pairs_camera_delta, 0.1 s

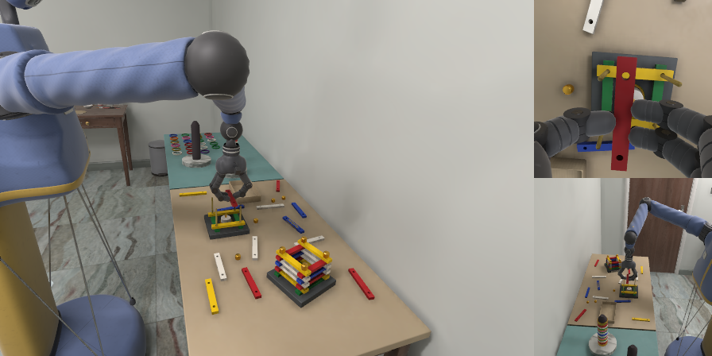R -136 77 1117, -6 92 39, -94 8 -33, 13, tips 0 -19 158, 15 17 160, -15 17 160. Base. Camera 644, 5 -92 -40

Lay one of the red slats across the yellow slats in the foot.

position x=+3 y=+0 z=+7 rotation rx=+0.5 ry=+0.1 rz=-0.2 grip=-13 thumb thumb_x=+0 thumb_y=+5 thumb_z=-3 index index_x=+0 index_y=-4 index_z=-1 middle middle_x=+0 middle_y=-4 middle_z=-1 | base forward=+0 left=+0 turn_left=+0.0
